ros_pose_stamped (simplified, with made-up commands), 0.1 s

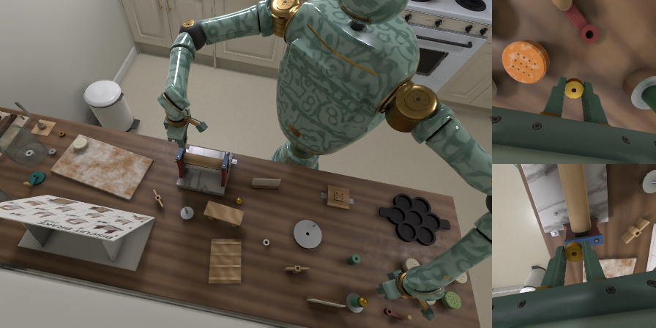R 490 -214 203, 0 -1 -100, 75 66 -1, 24. L 242 595 42, 0 0 -100, 90 -43 0, 24. Base. Camera 709 300 1014, -36 -33 -87, -76 64 8
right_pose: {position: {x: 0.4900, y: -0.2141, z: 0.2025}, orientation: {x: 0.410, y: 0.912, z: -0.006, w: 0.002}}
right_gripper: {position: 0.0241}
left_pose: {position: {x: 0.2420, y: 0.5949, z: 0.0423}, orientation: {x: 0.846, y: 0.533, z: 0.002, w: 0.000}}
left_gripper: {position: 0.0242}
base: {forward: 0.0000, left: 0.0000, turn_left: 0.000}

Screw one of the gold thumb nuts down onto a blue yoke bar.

right_pose: {position: {x: 0.4906, y: -0.2247, z: 0.1971}, orientation: {x: 0.378, y: 0.926, z: -0.010, w: 0.002}}
right_gripper: {position: 0.0002}
left_pose: {position: {x: 0.2428, y: 0.5946, z: 0.0488}, orientation: {x: 0.845, y: 0.534, z: 0.002, w: 0.001}}
left_gripper: {position: 0.0003}
